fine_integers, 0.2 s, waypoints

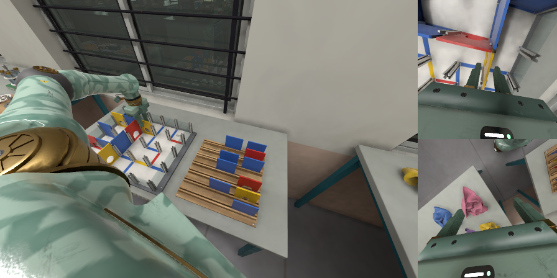R 404 -412 461, 0 0 -100, 0 100 0, 110. L 344 689 91, 0 0 -100, 94 35 0, 28. Base. Head 41 48. Camera 131 52 592, 51 44 -74, 65 -76 0
40356,-41184,46072,-15,-31380,-2,11000,34430,68915,9140,-17972,-25760,70,2826,0,0,0,7080,8314

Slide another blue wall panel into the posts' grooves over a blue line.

40322,-41226,46064,-16,-31382,-11,11000,34393,68868,12286,-17970,-25755,81,2826,5,2,2,7071,8314
